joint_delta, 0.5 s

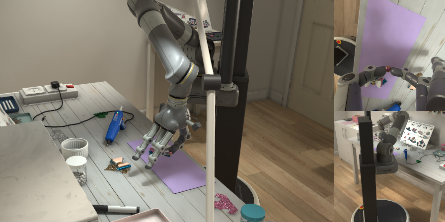R joints -44 52 62 95 -79 81 51, 134 580 803, 10 0 -99, 67 74 7, 9, tips 0 -20 158, 30 112 167, 0 13 160, -30 113 166. Torso joints 613. Base. Camera 74 1805 1478, 5 -92 -39, -100 -8 4

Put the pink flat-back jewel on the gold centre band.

R556447512615514486612491t500502499i500495504m500497498r500501500 B500500500
